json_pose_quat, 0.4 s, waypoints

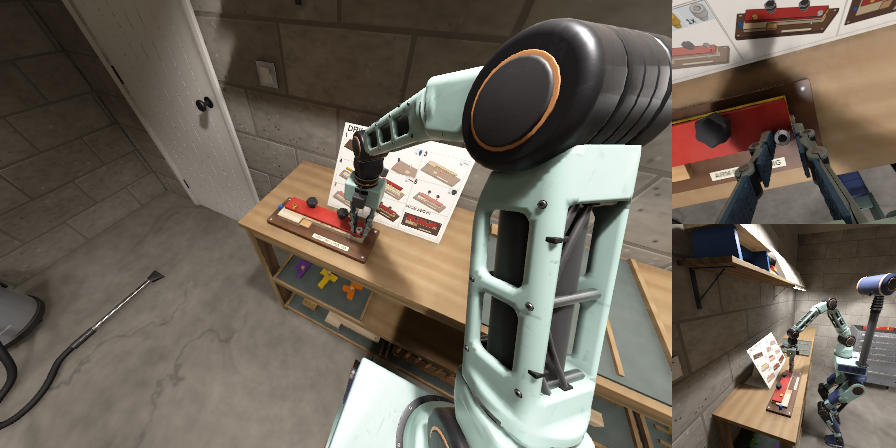R 434 307 73, 0 0 -100, 2 -100 0, 28. Base. Camera -10 170 609, 59 30 -75, 45 -89 0
{"arm": {"position": [0.434, 0.307, 0.073], "rotation": [0.001, -1.000, -0.010, 0.001], "gripper": 0.028}, "base": [0.000, 0.000, 0.000]}

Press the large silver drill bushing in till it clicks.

{"arm": {"position": [0.434, 0.307, 0.086]}}
